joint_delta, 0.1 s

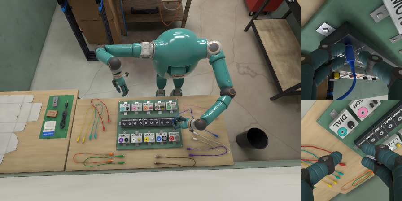R joints -10 86 63 130 99 -101 -15, 331 -422 1053, 33 0 -94, 61 77 22, 28, tips 0 -23 145, 12 22 146, -12 22 146. L joints 92 35 -63 69 -70 76 3, 521 -45 885, -26 -53 -81, 73 -66 19, 19, tips 0 19 145, 12 -17 146, -12 -18 146. Torso joints 433. Base. Camera 766 -232 1951, -38 1 -93, 4 100 -1

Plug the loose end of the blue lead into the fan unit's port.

R500500500500500500500501t500499500i500500500m500500500 L515512508503511517506502t500501500i500499500m500500500
